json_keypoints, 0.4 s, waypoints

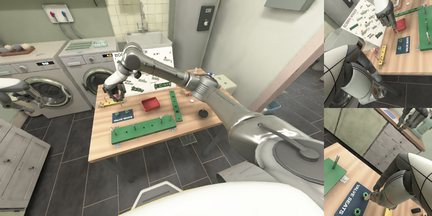R 577 66 134, 2 3 -100, -5 100 3, 0, tips 17 40 134, 17 59 135, 7 48 70, -11 45 62. L 544 360 203, 0 0 -100, -57 82 -1, 5, tips 16 -35 134, 17 -66 136, 7 -47 80, -11 -43 71. Base. Head -18 48. Camera 131 -22 513, 64 -20 -74, -30 -95 0
{"right": {"points": [575.1, 62.2, 254.3, 577.6, 56.4, 134.1, 576.6, 76.4, 134.7], "thumb": [16.9, 40.3, 133.9], "index": [17.5, 59.4, 135.3], "middle": [7.1, 47.6, 70.0], "ring": [-10.8, 44.7, 61.5]}, "left": {"points": [543.5, 361.0, 323.5, 536.9, 370.7, 203.4, 551.3, 350.1, 203.6], "thumb": [16.1, -35.3, 134.0], "index": [16.6, -65.9, 135.6], "middle": [7.2, -47.3, 80.0], "ring": [-10.7, -43.4, 71.0]}, "base": [0.0, 0.0, 0.000], "head": [-0.306, 0.834]}

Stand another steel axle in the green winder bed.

{"right": {"points": [480.5, 59.8, 248.2, 481.7, 56.0, 127.9, 475.8, 75.1, 128.9], "thumb": [17.6, 49.8, 131.1], "index": [19.1, 50.7, 132.5], "middle": [7.1, 48.1, 68.0], "ring": [-10.8, 45.9, 60.4]}, "left": {"points": [543.6, 360.8, 323.4, 537.1, 370.4, 203.4, 551.2, 350.3, 203.5], "thumb": [15.3, -34.9, 133.9], "index": [16.4, -65.8, 135.6], "middle": [7.1, -46.5, 79.5], "ring": [-10.7, -43.3, 70.4]}, "base": [-0.1, 0.0, 0.000]}
